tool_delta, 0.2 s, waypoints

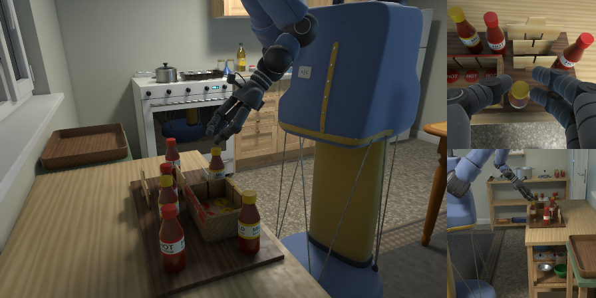R -23 255 801, -64 74 -18, -28 -1 96, 24, tips 0 -24 176, 15 22 178, -15 22 178. Base. Camera 443, -1 35 94, 100 3 0

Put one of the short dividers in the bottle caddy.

R535500461487491525494t500503500i500496500m500496500 B500500500
